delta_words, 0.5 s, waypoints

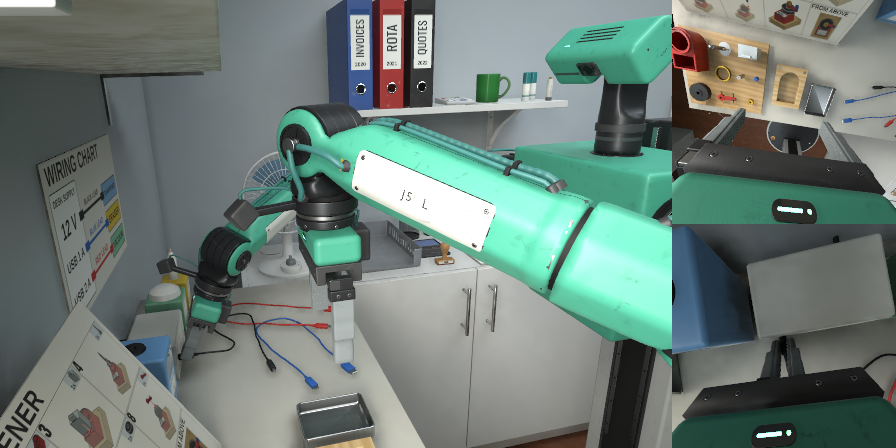R -292 476 767, -41 90 -11, -22 2 97, 10. L -15 266 479, 0 100 0, -23 0 97, 110. Base. Camera 523, -1 29 96, 100 3 0

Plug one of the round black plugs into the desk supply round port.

R right 1 away 1 tipaway 0 open 15 L right 0 tipaway 0 B500500500
